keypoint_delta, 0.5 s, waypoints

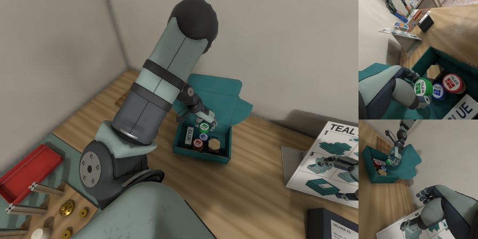R 401 405 96, -5 96 26, -20 -26 94, 66, tips 12 0 105, 18 79 106, 3 78 105, -11 79 103. L 109 546 345, 1 100 -2, -98 1 22, 38, tips 13 -13 104, 18 -64 105, 4 -64 105, -11 -59 103. Base. Head 48 54. Camera 648, 0 81 58, 100 0 0

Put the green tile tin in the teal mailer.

R499500501499498504501501495t500500500i500500500m500500500r500500500 L503554500514500498488500503t500501500i500501500m500501500r500500500 B500500500
